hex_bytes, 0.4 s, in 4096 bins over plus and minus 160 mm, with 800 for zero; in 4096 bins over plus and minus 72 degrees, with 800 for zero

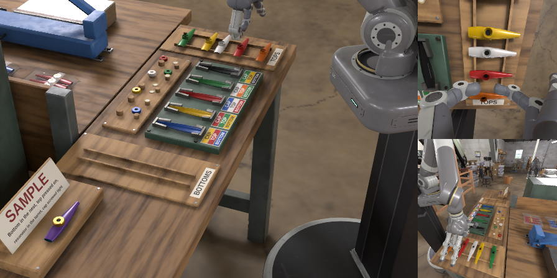R 108 918 1764, 2 100 5, 35 -6 94, 25, tips 0 -25 158, 30 124 157, 0 23 160, -30 123 158. Base. Camera 976, 0 60 80, 100 -1 0

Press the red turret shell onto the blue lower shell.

7FA7E897D8007FF7F3D64800800800800800800800800800800800800800800800
